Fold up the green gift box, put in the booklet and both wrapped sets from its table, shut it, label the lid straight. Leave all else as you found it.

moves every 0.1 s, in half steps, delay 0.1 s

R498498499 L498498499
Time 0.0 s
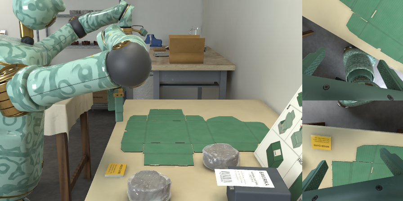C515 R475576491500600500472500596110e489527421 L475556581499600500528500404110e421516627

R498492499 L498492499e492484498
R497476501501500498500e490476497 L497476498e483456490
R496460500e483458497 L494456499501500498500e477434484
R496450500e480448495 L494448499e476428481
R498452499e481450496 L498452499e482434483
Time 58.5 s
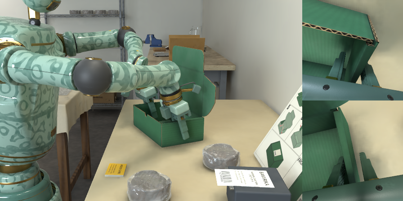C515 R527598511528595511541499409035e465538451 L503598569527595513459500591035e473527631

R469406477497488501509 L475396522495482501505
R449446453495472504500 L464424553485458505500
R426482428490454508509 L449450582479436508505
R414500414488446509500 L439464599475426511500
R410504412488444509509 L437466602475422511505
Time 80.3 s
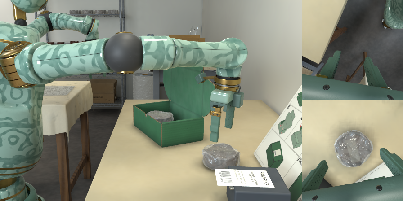C515 R549585470495600503551500586110e486523440 L443570616510599505403511476050e380510658

hold
R500542500
R501584498
R499598497
R498582499
R498546499
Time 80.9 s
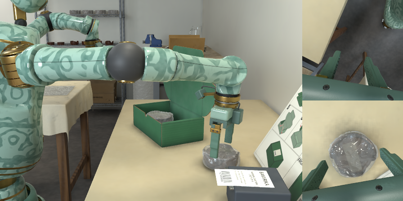C515 R549599470495600502551501586110e487530440 L443570616510599505403511476050e380510658

R500516500
hold
hold
R497498501500500500475
hold
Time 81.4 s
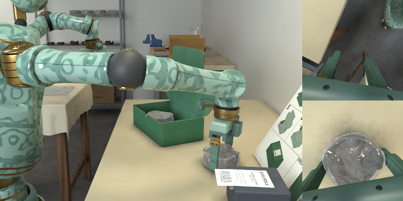C515 R549605470496600502551500586110e487533441 L443570616510599505403511476050e380510658

hold
hold
R500490500
R500452500
R497412501
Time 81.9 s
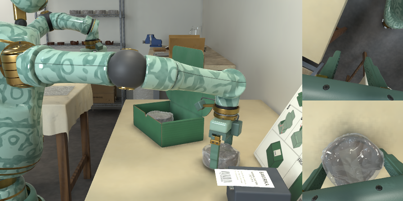C515 R549603470495600502551501586101e487532441 L443570616510599505403511476050e380510658

R489402514
R478420533e495454501
R466450561
R455474585
R447488597
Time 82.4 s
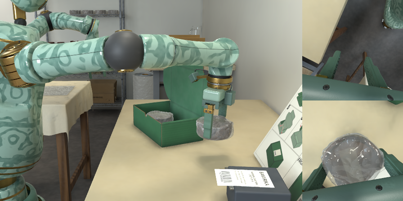C515 R544585479496600502551500586101e486522440 L443570616510599505403511476050e380509658

R446488598
R446488598
R446488598
R446490598
R447490597
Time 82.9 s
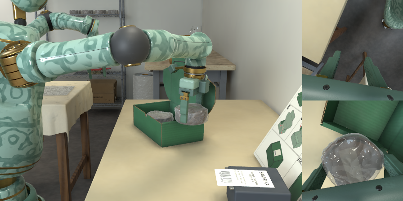C515 R531583506496600502551500586101e488520447 L443570616510599505403511476050e380509658

R447488597
R450488592501500503500
R466494557
hold
R498498499
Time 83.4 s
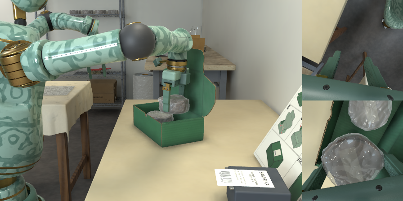C515 R521581526495600502551500586101e492519460 L443570616510599505403511476050e380509658

hold
R500504500
R495536501
R491574504
R491592504
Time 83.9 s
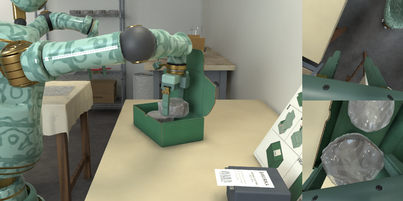C515 R520586527495600503551500586101e492520460 L443570616510599505403511476050e380509658

R496588502
R498564499501500498500
R500540500
R500516500
R498504499
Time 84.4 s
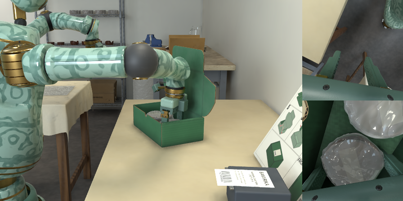C515 R519604527496600503551500586101e493531462 L443570616510599505403511476050e380509658

R498500499
hold
R500498500
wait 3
R498500499500500500510
hold
hold
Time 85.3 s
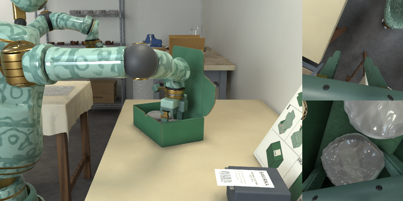C515 R519604527496600503551500586110e493531462 L443570616510599505403511476050e380509658

R500498500
R500496500 L501498498
R498464499 L523486477498498499500
R497424498 L554470448495496497503
R499402495 L571460431494496494500
R501400491500502500488 L572460429494494494500
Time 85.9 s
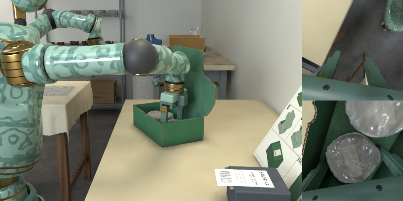C515 R519596527496600503551499586110e493527461 L448567611510599503404511475053e387506655

R508406479503510499500 L572460429494494494500
R516414461505518499477 L574460430492494493500
R524420444507526500500 L575460428492496493500
R525422438510528499487 L574458430492496493503
R526422436510528499500 L576460434492494493500
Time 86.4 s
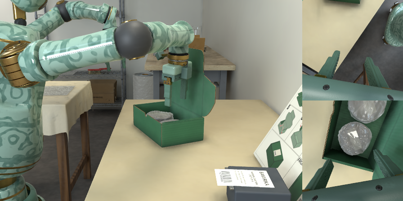C515 R523573519497600507561496579085e489516452 L468557592515599499406514469053e406498642

R526422436510530499488 L579462437492494493500
R529426443508530498500 L582470456494496494500e553494441
R534432450508528498496 L589478479494496494500e548506450
R543446474508526498500 L595488505494496494500e545520459
R556464503508526498500 L601494522494496494500
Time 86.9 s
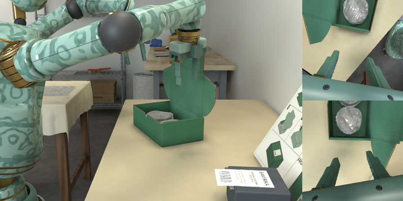C515 R530553504503599517580488559056e483511441 L490549579519598494408515465056e421496626

R571480533508524498500 L604498532496496495500
R577492550508522498500 L603498533497496494500
R555500540506516497500 L570500523
R524500519 L529500510
hold
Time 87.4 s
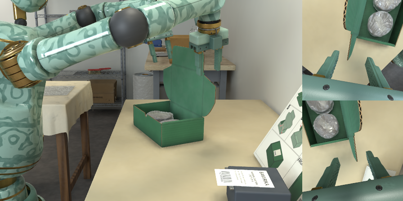C515 R547548510508597523590483541056e488510453 L514548585521597491409516461056e434505613

hold
hold
hold
L499498502
L499498502
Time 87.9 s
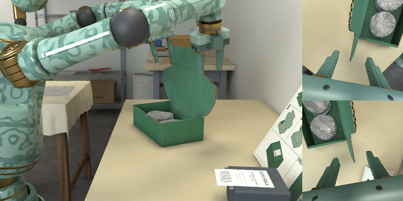C515 R548548510509597523590482540056e488510454 L515548586523597491410517461056e434505613

hold
hold
hold
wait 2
Re502500501 Le506520506
Le511538509
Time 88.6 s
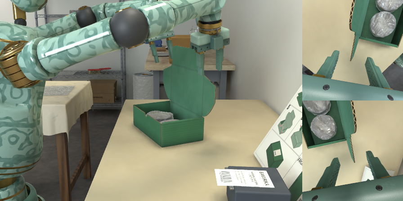C515 R548548510509597523590482540056e488510454 L515548586523597491410518461056e434505613

Le515544506
Le515546502
Le515546498
Le512544495
Le513544489
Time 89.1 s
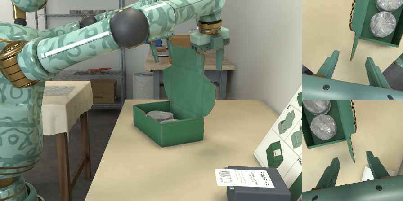C515 R548548510509597523590482540056e488510454 L515548586523597491410517461056e437516614

Le515544483
L500498500e512544479
Le513542475
Le511536474
Le511534469
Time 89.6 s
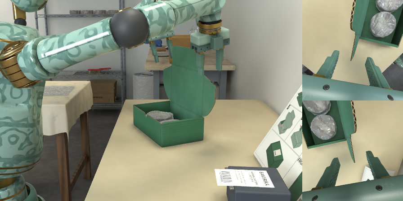C515 R548548510509597523590482540056e488510454 L515548586523597491410517461056e441528610

L498500499e510528471
Le504518481
hold
hold
hold
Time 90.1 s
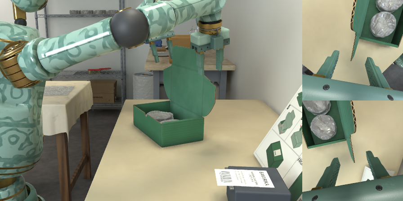C515 R548548510509597523590482540056e488510454 L515548586522597491410517461056e443533604

hold
R501526498500502500500 L501524494e498514508
R504552498500504500488 L503550488500498500488e497532510
R500560500 L503560488
R492546502500502500470 L497548489500500500470
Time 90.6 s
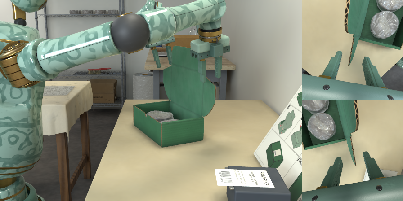C515 R548555510509597523590482539044e488513453 L515555584523597491410517460044e443536606

R482528499499502502500 L486530489499500502500
R480512495498500503485 L480514491498500503485
R485504494499500502500 L485504494500500500500
R491502495501504498500 L491502495499498497500
R489502496505524499500 L490502494498478496500
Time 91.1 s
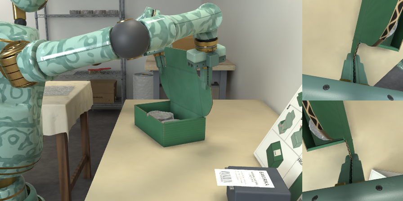C515 R545561510508597522591483538002e488516449 L513561582522597491410517460002e442543608

R485502494508546502500 L485504491493456496500
R480504495510564506500 L483504485489436496500
R476504497511574509500 L482504483486426496500e491506520
R472504500511580509500 L483504478484420495500e495500513
R472504504513584510500 L485504475484418495500e498492508
